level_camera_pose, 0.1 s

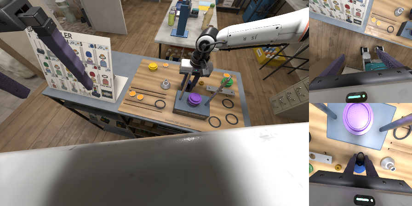R 178 455 355, 0 100 0, -99 0 17, 32. L -220 180 144, 0 100 0, 99 0 17, 128. Base. Head -6 60. Camera 488, 0 87 50, 100 0 0
R545614339500600500401500517032 L445545286500600500599500517128 B500500500 E500500

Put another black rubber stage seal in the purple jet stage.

R545612338500600500401500517031
